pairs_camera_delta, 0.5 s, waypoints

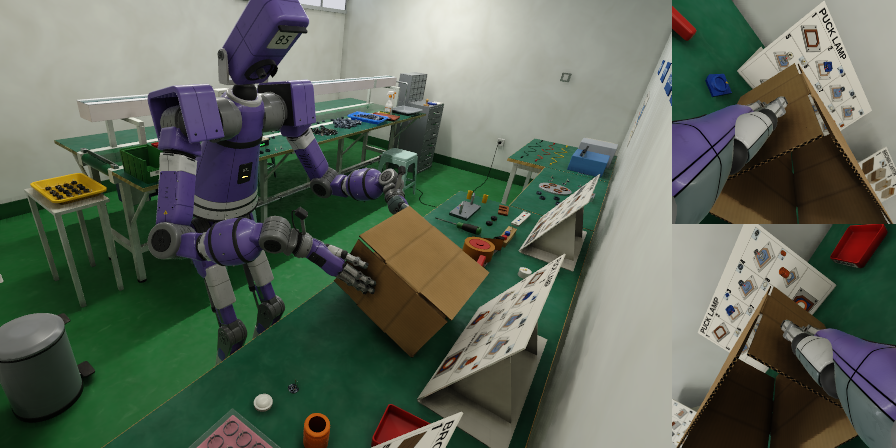R 56 71 984, 74 -15 65, 48 80 -36, 30, tips 55 104 74, 27 143 97, 4 154 101, -17 143 100. L 179 9 1126, -48 47 -74, -74 -67 6, 30, tips 55 -103 75, 27 -143 97, 4 -154 100, -18 -145 97. Base. Camera 1522, 8 -88 -46

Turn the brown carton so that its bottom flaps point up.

R: position x=+2 y=-49 z=-39 rotation rx=+14.2 ry=-7.0 rz=+15.1 grip=-2 thumb thumb_x=+0 thumb_y=+0 thumb_z=+0 index index_x=+0 index_y=+0 index_z=+1 middle middle_x=+0 middle_y=-4 middle_z=+4 ring ring_x=+0 ring_y=+1 ring_z=-3 | L: position x=+0 y=-47 z=-43 rotation rx=+13.4 ry=-5.9 rz=+16.4 grip=-2 thumb thumb_x=+1 thumb_y=+0 thumb_z=+0 index index_x=+0 index_y=+0 index_z=+0 middle middle_x=+0 middle_y=+5 middle_z=+6 ring ring_x=+0 ring_y=+1 ring_z=+2 | base forward=+0 left=+0 turn_left=+0.0
